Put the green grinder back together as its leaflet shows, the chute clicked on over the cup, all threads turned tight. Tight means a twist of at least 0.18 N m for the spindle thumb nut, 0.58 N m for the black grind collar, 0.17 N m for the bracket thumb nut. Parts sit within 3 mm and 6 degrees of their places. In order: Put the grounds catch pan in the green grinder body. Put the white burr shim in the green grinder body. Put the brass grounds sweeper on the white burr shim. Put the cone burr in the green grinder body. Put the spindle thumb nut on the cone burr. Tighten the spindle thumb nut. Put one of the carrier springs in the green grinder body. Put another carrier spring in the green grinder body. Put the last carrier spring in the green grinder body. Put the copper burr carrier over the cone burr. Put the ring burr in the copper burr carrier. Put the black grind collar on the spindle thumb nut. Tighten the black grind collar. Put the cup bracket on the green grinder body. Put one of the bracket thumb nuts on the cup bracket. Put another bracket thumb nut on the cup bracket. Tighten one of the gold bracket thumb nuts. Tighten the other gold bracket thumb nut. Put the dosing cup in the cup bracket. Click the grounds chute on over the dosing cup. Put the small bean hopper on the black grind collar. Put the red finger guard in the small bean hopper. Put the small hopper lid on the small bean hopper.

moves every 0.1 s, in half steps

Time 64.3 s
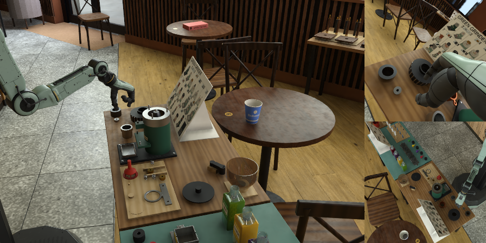C529 R419697641496600501580502560029t520521649i520586650m508552589r487549580e339649558

R437554542496500495500t500504500
R463544525t500503500i500499500m500500501r500500501
R486530508t501512498i501489498m500500497r500501497
R497514501t500502500i499500500m500499500r500501500
Rm500500501
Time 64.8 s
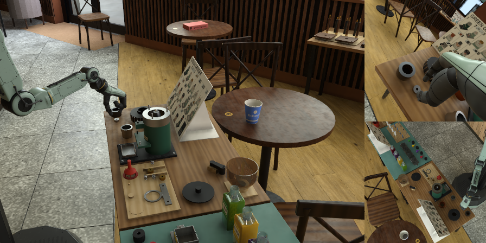C529 R410707647498600499580502560016t520530648i521579649m508552587r487549578e336649558

Rt499496501i499507501
hold
R502504501
R503518499
R501530498498500499500
